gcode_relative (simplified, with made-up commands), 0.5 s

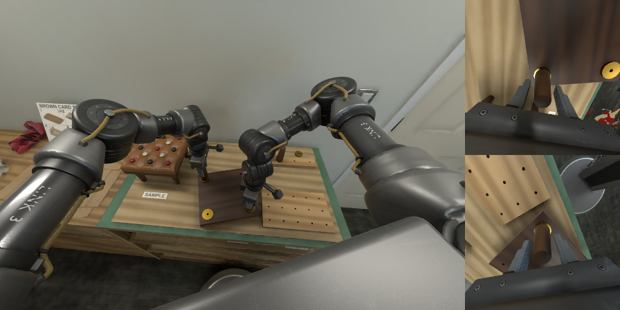R 382 -171 148, 0 0 -100, -81 59 0, 47. L 581 -12 150, 0 0 -100, -92 40 0, 47. Base. Head -16 49. Camera 125 -22 745, 63 -18 -75, -27 -96 0

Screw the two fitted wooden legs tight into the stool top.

T1 G91 G1 X-0.5 Y0.4 Z-7.6 A0.0 B0.1 C64.5 S47.0
T2 G91 G1 X-0.5 Y0.3 Z-7.6 A-0.1 B0.1 C61.8 S47.1
